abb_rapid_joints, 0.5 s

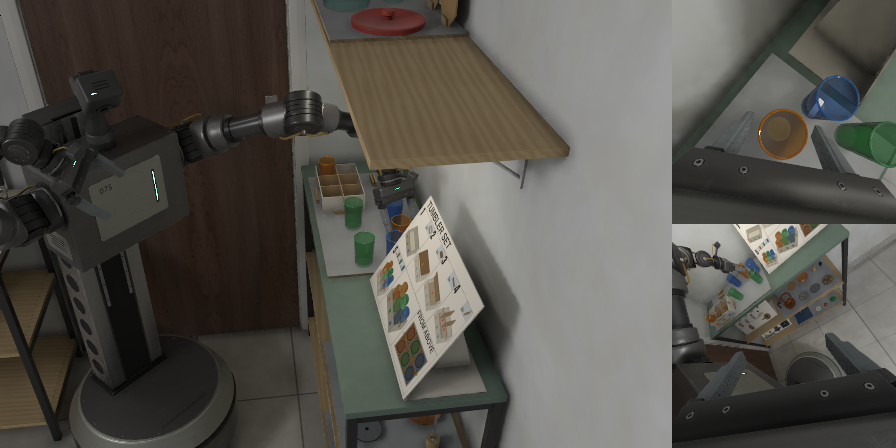R joints 134 46 -49 143 -70 39 13, 290 -134 1203, 36 58 -73, 55 -77 -34, 110. L joints 116 15 123 75 66 8 -17, 626 537 906, 45 -15 -88, -31 -95 0, 80. Torso joints 613. Base. Camera 1446 -754 1964, -52 63 -57, 77 64 0
T_ROB_R: MoveAbsJ [133.8,46.3,-48.7,142.9,-70.3,39.0,13.0], vmax, fine, tool0;
T_ROB_R: g_MoveTo 110.0;
T_ROB_L: MoveAbsJ [116.1,14.8,123.3,74.9,66.2,7.7,-16.9], vmax, fine, tool0;
T_ROB_L: g_MoveTo 80.1;
Set_torso [613.4];
Set_base [0.0,0.0,0.0];

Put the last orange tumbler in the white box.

T_ROB_L: MoveAbsJ [116.5,14.7,123.1,74.8,66.4,8.1,-16.7], vmax, fine, tool0;
T_ROB_L: g_MoveTo 51.1;
Set_base [-0.1,0.0,0.0];
